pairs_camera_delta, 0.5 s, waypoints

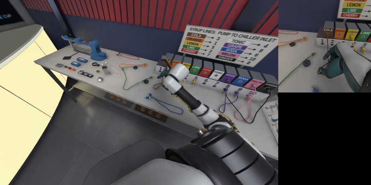R 150 -123 665, -47 26 85, 57 -64 51, 16, tips 15 25 124, 15 69 126, 6 43 74, -10 40 66, -21 40 59. Base. Head -25 48. Camera 600, 1 -64 -76

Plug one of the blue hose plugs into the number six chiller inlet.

position x=-76 y=+149 z=+38 rotation rx=-1.3 ry=-22.4 rz=-25.8 grip=+1 thumb thumb_x=+0 thumb_y=+0 thumb_z=+0 index index_x=+0 index_y=+0 index_z=+0 middle middle_x=+0 middle_y=+0 middle_z=+0 ring ring_x=+0 ring_y=+0 ring_z=+0 little little_x=+0 little_y=+0 little_z=+0 | base forward=+0 left=+0 turn_left=+0.0
